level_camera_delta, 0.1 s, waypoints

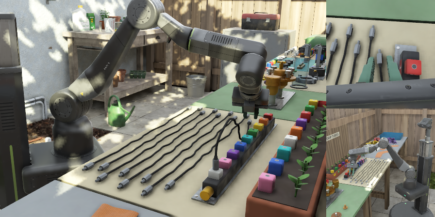R 300 363 1179, 20 77 61, 95 0 -31, 24. Base. Camera 405, 0 28 96, 100 -1 0

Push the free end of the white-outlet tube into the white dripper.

R500504502499500499500 B500500500
